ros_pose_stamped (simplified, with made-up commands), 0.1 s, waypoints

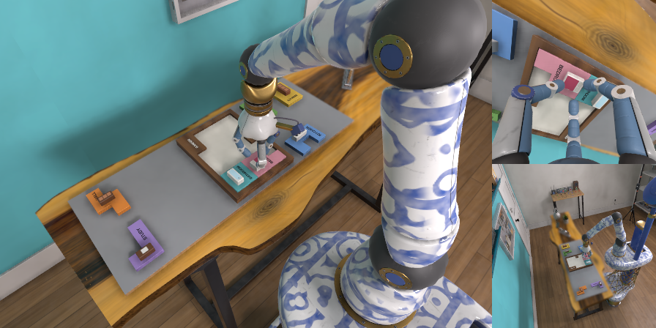R 437 -29 76, -1 1 -100, 4 100 1, 35, tips 0 -25 145, 22 12 145, -22 12 145. Base. Camera 65 325 658, 49 -41 -77, -66 -75 -2
pose: {position: {x: 0.4366, y: -0.0286, z: 0.0760}, orientation: {x: -0.019, y: -1.000, z: -0.006, w: 0.004}}
gripper: {position: 0.0345}
thumb: {thumb_x: 0.0000, thumb_y: -0.0252, thumb_z: 0.1452}
index: {index_x: 0.0222, index_y: 0.0123, index_z: 0.1453}
middle: {middle_x: -0.0221, middle_y: 0.0121, middle_z: 0.1454}
base: {forward: 0.0000, left: 0.0000, turn_left: 0.000}

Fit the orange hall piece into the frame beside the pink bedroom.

pose: {position: {x: 0.4481, y: -0.0167, z: 0.0797}, orientation: {x: -0.054, y: -0.999, z: -0.006, w: 0.004}}
gripper: {position: 0.0282}
thumb: {thumb_x: 0.0000, thumb_y: -0.0219, thumb_z: 0.1441}
index: {index_x: 0.0160, index_y: 0.0092, index_z: 0.1432}
middle: {middle_x: -0.0160, middle_y: 0.0090, middle_z: 0.1433}
base: {forward: 0.0000, left: -0.0001, turn_left: 0.000}
